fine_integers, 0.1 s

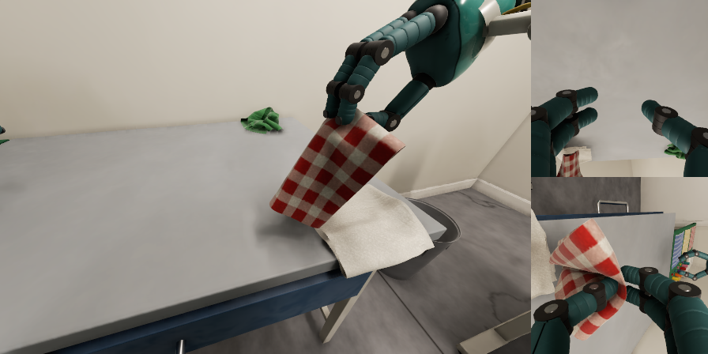R 355 -154 930, 0 79 -61, -1 61 79, 0, tips 0 -9 144, 12 8 145, -12 8 146. L 490 294 901, 10 -38 -92, 99 4 9, 43, tips 0 31 145, 12 -29 146, -12 -30 147. Base. Head -14 34. Camera 188 -22 982, 80 -20 -56, -25 -97 0
35544,-15367,92958,-51,28165,13775,5,0,-911,14374,1151,768,14506,-1151,841,14569,49003,29409,90110,19397,19852,-2953,4337,0,3089,14527,1151,-2931,14619,-1152,-2985,14652,0,0,0,-2492,5990

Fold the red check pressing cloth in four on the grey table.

34444,-17597,92159,-63,27294,15377,0,0,-321,14137,1152,340,14354,-1151,327,14321,49010,29419,90097,19405,19862,-2945,4331,0,3073,14526,1152,-2949,14616,-1151,-3004,14650,14,-4,1,-2478,5987
